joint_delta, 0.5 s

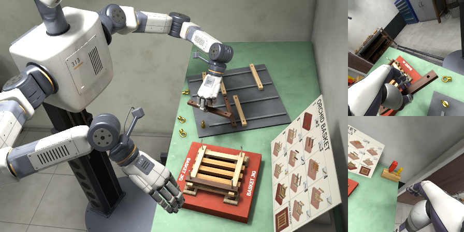R joints 106 61 -93 102 -105 71 -136, 600 -301 428, 0 0 -100, 100 0 0, 96, tips 15 -12 123, 21 106 124, 4 106 125, -13 107 122, -28 104 102. L joints 32 56 -38 104 96 -78 -64, 447 241 190, 0 -1 -100, 6 100 -1, 14, tips 15 -34 124, 24 -63 125, 6 -62 125, -10 -43 56, -22 -42 51. Torso joints 840. Base. Camera 968 -679 1198, -43 57 -70, 86 49 -12

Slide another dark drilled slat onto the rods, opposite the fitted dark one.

R500501500501500500501500 L613308433381351534674486t502479492i499510497m500511495r499500500l501501501 B500500500
